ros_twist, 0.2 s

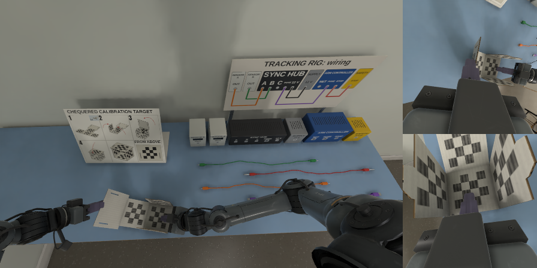R 361 52 20, 51 51 -69, 71 -71 0, 0. L 532 213 130, 6 -59 -80, -62 -65 43, 0. Base. Camera 215 -40 844, 41 -31 -86, -60 -80 0

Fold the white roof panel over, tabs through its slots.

right_twist: {linear: {x: 0.000, y: 0.000, z: 0.000}, angular: {x: 0.00, y: 0.00, z: 0.00}}
right_gripper: {position: 0.000}
left_twist: {linear: {x: -0.127, y: -0.133, z: 0.135}, angular: {x: 0.00, y: 0.00, z: 0.00}}
left_gripper: {position: 0.000}
cmd_vel: {linear: {x: 0.000, y: 0.000}, angular: {z: 0.00}}
